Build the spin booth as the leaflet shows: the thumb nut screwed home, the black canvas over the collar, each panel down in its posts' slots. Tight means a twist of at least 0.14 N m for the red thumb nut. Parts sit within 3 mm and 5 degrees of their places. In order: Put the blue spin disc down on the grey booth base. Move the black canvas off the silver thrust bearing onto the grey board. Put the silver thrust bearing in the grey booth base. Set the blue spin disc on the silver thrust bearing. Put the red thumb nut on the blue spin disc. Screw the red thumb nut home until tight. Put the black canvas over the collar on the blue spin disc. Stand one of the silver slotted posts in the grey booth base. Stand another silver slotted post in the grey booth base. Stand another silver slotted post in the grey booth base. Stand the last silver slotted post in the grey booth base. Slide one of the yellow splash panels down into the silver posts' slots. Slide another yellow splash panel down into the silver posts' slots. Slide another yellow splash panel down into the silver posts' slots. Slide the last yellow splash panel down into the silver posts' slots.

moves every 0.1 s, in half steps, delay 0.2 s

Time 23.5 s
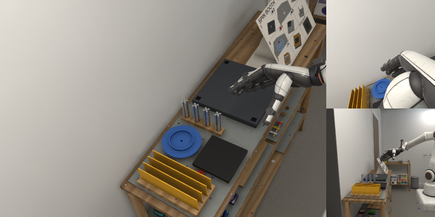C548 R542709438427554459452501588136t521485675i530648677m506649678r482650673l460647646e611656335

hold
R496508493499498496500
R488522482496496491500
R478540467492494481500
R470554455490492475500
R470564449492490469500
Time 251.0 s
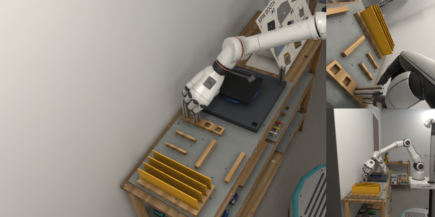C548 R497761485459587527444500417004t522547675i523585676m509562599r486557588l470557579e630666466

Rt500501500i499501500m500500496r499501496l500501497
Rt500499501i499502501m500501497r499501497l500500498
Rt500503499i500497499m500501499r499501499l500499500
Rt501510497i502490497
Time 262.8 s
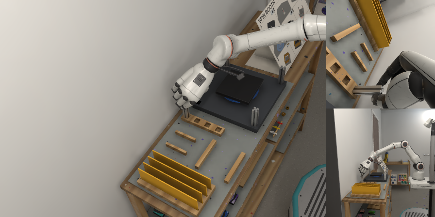C548 R487760492455584530444500417004t521547677i522583678m509561602r486557591l470556582e623671469

R512456511501500498500r500501496l501501497
R524452533502502492500m500500496r500501496l500501497
R535456555501502488500t502519494m500500496r500501496l500501497
R541464566500502484500
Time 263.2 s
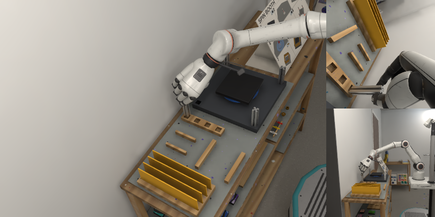C548 R488754494456585530444501417003t521548677i523583678m509561597r486557586l470557578e625670469

R536480559502504484500m500500496r499501497l500501497
R525502538501504490500
R514512518502502494500m500501497r499502498l500501498
R506508508501500496500
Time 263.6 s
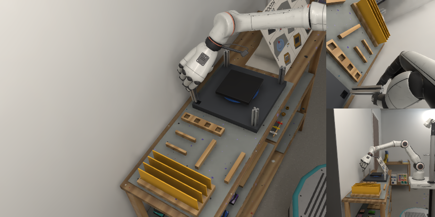C548 R496748506465588532443507418003t521548677i523583678m509562592r486558582l469559574e626670472

Rm500502498r500502498
hold
hold
R508508502
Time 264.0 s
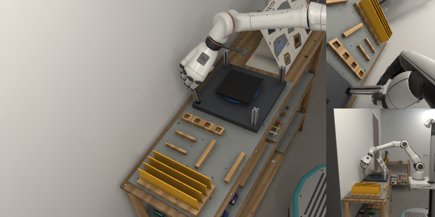C548 R497750508467589532443508418004t522548677i523583678m510563590r486560580l469559573e626671473

R511520505
R507518504
R499508502
R498506501
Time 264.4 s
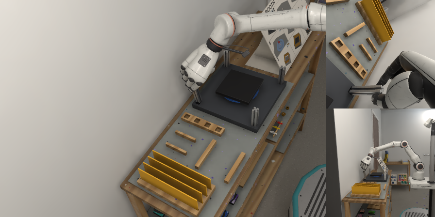C548 R498753508467589532443508418004t522548677i523583678m510564589r486560580l469559573e626671473

R498506501
R498504499
R500502500499500502500
R510504503497502510500
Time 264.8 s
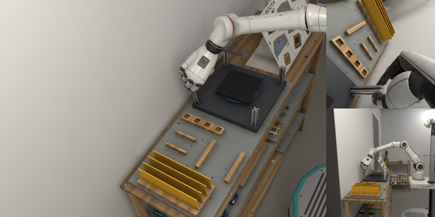C548 R497755509467589532443509418004t522548677i523583678m510564589r486560580l469559573e625671474

R519504505496502515500
R525504507495502519500
R525504508493502519500t503518494
R517502506
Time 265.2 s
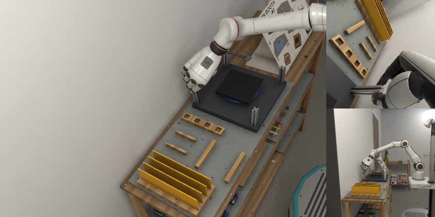C548 R499756509461587531442502419004t521548677i523583678m510564589r486560580l469559573e628670473

R505498503499500504500
hold
hold
R504504499
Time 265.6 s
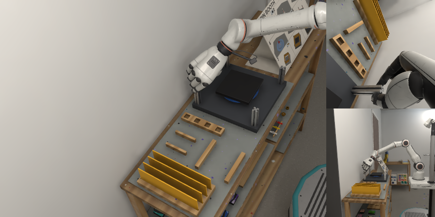C548 R500757510455584529441496419004t522548677i523583678m510564589r486560580l469559573e632667473

R504512499
R504516501
R504512501
R504506499
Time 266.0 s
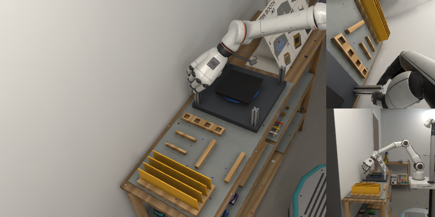C548 R501759510455584529441496419004t522548676i523583678m510564589r486560580l469559573e631668474

hold
R502500501
hold
Rt502514496i502487496
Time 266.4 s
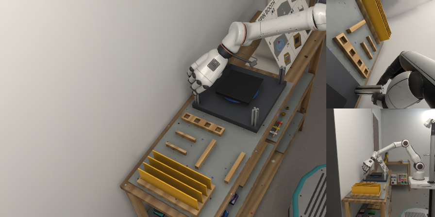C548 R501760510455584529441496419004t522548676i523583678m510564589r486560580l469559573e631668474

Rt501505499i501495499
Rt500499500i500501500
Rt500499500i500501500
Rt500498500i500501500
Rt500498500i499502500
Rt500495499i499506499m500499502r500499502l500499502
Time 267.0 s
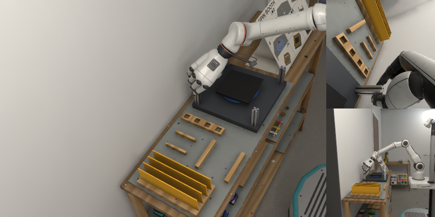C548 R501760510455584529441496419007t522546677i523585679m510564589r486560580l469559573e631668474

Rt500495500m500501505r500496504l500500504
Rt500498500m499498509r500498508l501497507
Rm499499505r500499506l500499504
R502494501m499498509r500500504l501497505
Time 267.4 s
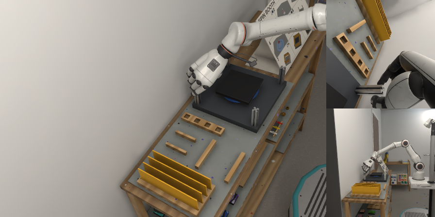C548 R501760510455584529441496419015t522541676i522591678m510564593r486558583l469559575e631668474

R502478499m500500508r500500503l501498504
R502460499r500500503l501498504
R501446490r500500503l501500503
R496446474498500499500m500500502r500500503
